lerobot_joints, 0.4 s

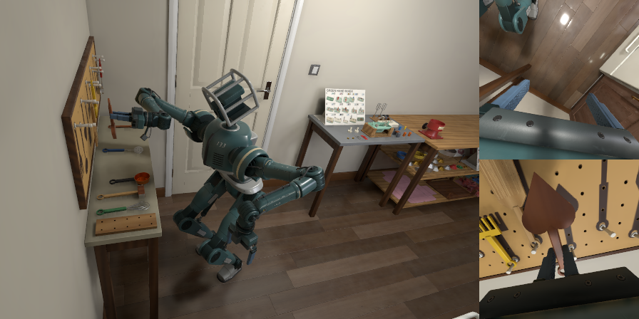R joints 119 37 -93 121 18 -104 87, 524 -180 382, 92 -36 15, 37 93 0, 15. L joints 19 114 -27 114 109 -76 12, 317 471 57, 0 0 -100, 0 100 0, 110. Torso joints 240. Base. Camera 908 945 961, -61 -58 -54, -75 64 15
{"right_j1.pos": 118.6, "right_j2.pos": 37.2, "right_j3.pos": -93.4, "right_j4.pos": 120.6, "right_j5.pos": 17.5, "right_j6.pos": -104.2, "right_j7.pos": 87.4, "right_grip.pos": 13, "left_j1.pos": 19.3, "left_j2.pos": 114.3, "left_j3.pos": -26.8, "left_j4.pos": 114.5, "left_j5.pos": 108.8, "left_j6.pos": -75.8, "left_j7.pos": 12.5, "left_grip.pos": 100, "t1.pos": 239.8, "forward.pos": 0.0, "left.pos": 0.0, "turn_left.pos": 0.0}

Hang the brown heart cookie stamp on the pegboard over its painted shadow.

{"right_j1.pos": 117.4, "right_j2.pos": 32.9, "right_j3.pos": -95.0, "right_j4.pos": 111.1, "right_j5.pos": 13.4, "right_j6.pos": -99.2, "right_j7.pos": 87.3, "right_grip.pos": 0, "left_j1.pos": 19.3, "left_j2.pos": 114.2, "left_j3.pos": -27.0, "left_j4.pos": 114.5, "left_j5.pos": 108.7, "left_j6.pos": -75.6, "left_j7.pos": 12.4, "left_grip.pos": 100, "t1.pos": 240.8, "forward.pos": 0.0, "left.pos": 0.0, "turn_left.pos": 0.0}
